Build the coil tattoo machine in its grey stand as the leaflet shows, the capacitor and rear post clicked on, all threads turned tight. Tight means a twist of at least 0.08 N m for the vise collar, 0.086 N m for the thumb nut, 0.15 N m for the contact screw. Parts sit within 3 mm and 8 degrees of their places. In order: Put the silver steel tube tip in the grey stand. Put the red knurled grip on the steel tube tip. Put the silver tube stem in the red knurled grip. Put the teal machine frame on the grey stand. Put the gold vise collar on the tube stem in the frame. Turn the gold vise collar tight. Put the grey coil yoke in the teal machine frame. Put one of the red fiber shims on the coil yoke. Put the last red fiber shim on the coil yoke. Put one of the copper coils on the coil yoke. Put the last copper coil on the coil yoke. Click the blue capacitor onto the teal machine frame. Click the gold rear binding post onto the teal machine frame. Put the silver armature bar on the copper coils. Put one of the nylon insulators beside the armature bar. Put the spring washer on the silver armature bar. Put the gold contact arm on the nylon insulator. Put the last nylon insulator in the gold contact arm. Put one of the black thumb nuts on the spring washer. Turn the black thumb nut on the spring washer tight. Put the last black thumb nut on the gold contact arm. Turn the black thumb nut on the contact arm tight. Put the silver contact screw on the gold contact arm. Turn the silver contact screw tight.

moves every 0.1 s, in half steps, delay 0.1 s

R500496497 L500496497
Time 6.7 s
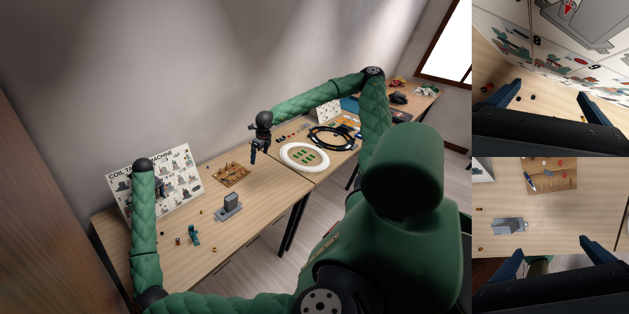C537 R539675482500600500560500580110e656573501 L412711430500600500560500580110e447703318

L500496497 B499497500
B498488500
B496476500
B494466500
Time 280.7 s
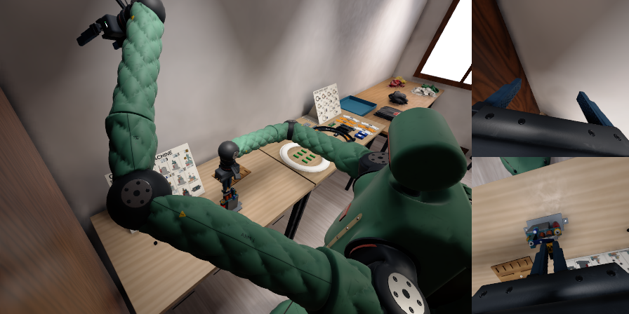C537 R500693443500600500426500432011e589657528 L394543443415547524538524589110e462584324

hold
hold
hold
hold
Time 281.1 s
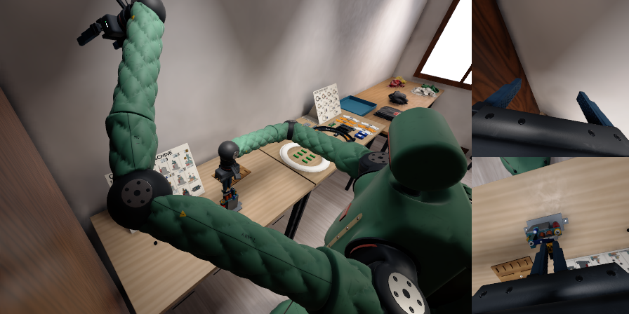C537 R500693443500600500426500432011e589657528 L394543443415547524538524589110e462584324

R499496493
hold
hold
R500498497
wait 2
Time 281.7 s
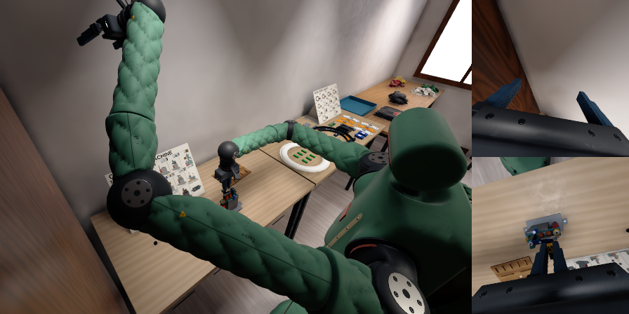C537 R499693442500600500426500432011e589657528 L395543443415547524538524589110e462584324

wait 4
R502498496501500502500
R502498496503500503500
hold
R500500497501500502500
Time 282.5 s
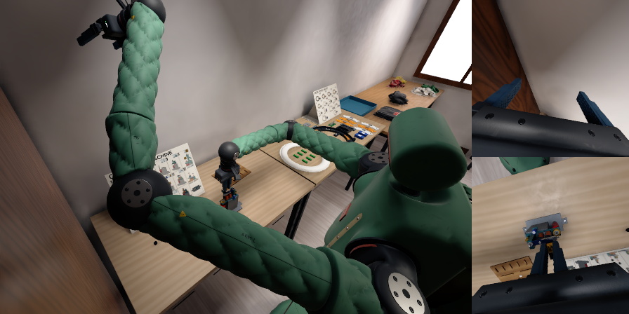C537 R499693442499600501426500432011e589657528 L395543443415547524538524589110e462584324

R500502497e497502500
R500504497e497502500
R500504497e496504498
R502506499
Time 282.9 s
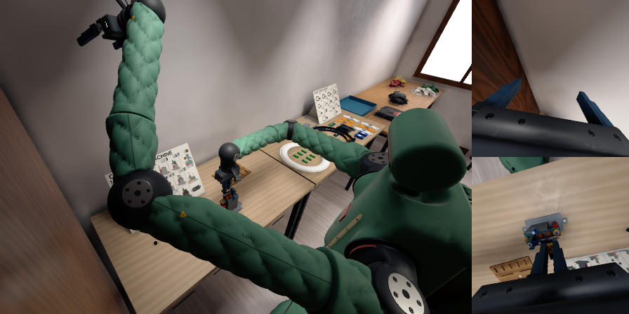C537 R499694442498600501426500432011e589656528 L395543443415547524538524589110e462584324

R502508496
R502508496
R500508497
R500508497
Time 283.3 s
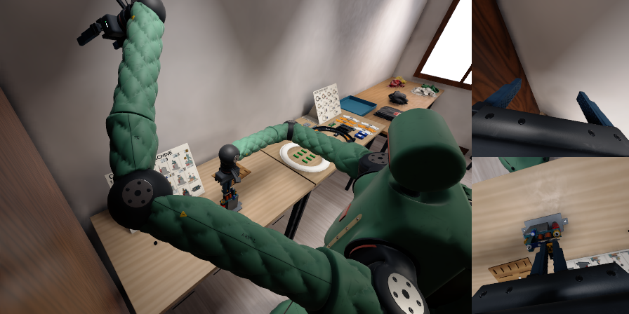C537 R499696442498600501426500432011e589657528 L395543443415547524538524589110e462584324

R502508496
R502508496
hold
hold
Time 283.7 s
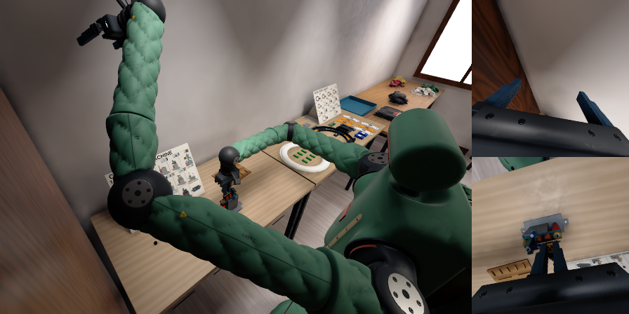C537 R499699442498600501426500432011e589658528 L395543443415547524538524589110e462584324

hold
R502498499500500500510
R502498499500500500506
hold
hold
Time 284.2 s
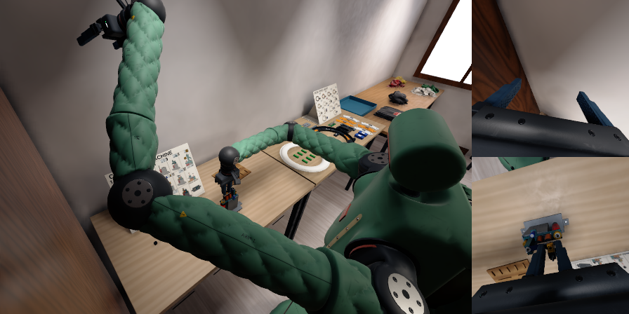C537 R499699442498600501426500432017e590659528 L395543443415547524538524589110e462584324

hold
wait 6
R502490496
R502480496
R500472497
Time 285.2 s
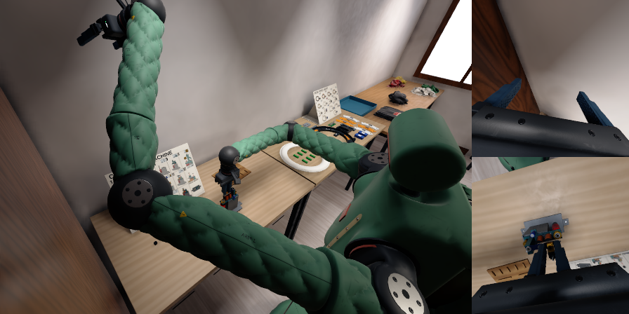C537 R499698442498600501426500432017e590658528 L395543443415547524538524589110e462584324

R501466502
R500462526
R500460557500504500500
R503472586500510500500
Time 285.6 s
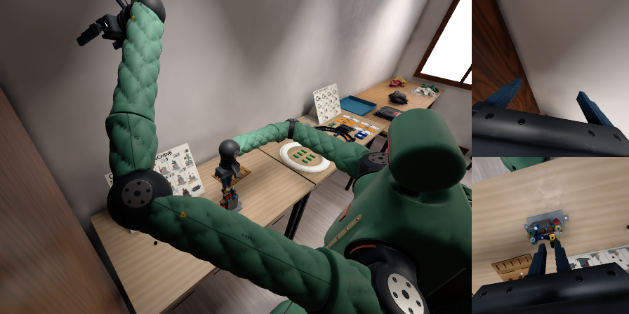C537 R499691446498600501426500433017e591655529 L394543443415547524538524589110e462584324

R502486607500512500500
R502502612500514500500
R502512612500516500506
R501524608500516500500e549500512
